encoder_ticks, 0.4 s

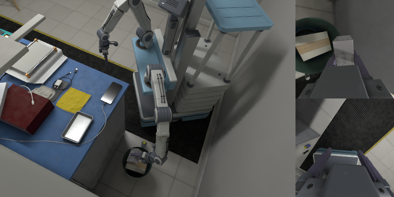R joints -20 14 127 0 39 20, 586 -75 629, 0 0 -100, 0 -100 0, 80. L joints 85 78 70 44 61 -57, 468 612 386, 57 -34 -75, 64 -38 67, 43. Torso joints 364. Camera 568 924 1729, -18 -49 -86, -98 19 10
1823,2208,3493,2048,2491,2273,80,3009,2939,2847,2547,2737,1396,43,364

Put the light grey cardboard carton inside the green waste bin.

1823,2197,3487,2048,2507,2273,80,3010,2927,2858,2546,2739,1397,40,328
